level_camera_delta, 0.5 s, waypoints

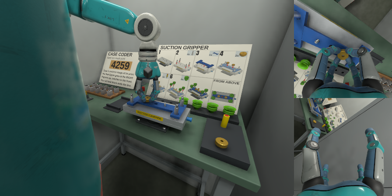R 424 -45 -132, -13 17 98, 97 -20 16, 126, tips 0 -73 123, 72 0 123, 0 72 123, -72 0 123. L 2 167 388, -1 100 -1, -71 -1 -71, 20, tips 0 17 122, 17 0 123, 0 -17 123, -17 0 122. Base. Head 59 23. Camera 255, 0 40 92, 100 0 0

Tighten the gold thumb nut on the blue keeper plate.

R500500500 L500499500500502500513t500508500i508500500m500493500r493500500 B500500500
